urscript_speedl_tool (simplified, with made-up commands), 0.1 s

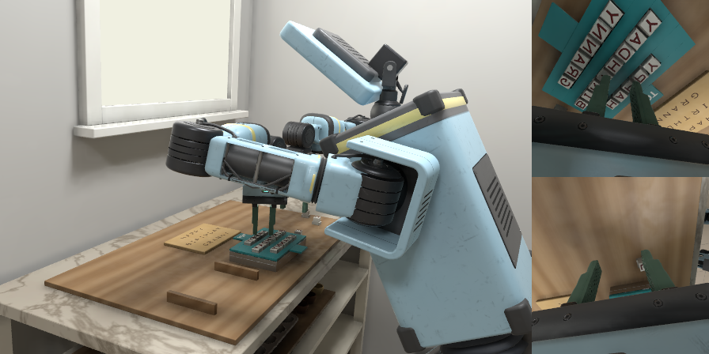R 101 380 1362, 0 100 0, 91 0 -42, 57. L 14 398 1190, 1 100 0, -100 1 -3, 29. Base. Camera 471, 1 21 98, 100 -5 0

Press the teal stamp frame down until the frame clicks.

right: speedl(in_tool([0.000, 0.000, 0.000, 0.00, 0.00, 0.00]), a=5)
right: rq_move(123)
left: speedl(in_tool([0.010, -0.053, 0.008, -0.01, 0.00, 1.27]), a=5)
left: rq_move(188)
set_base([0.000, 0.000, 0.00])
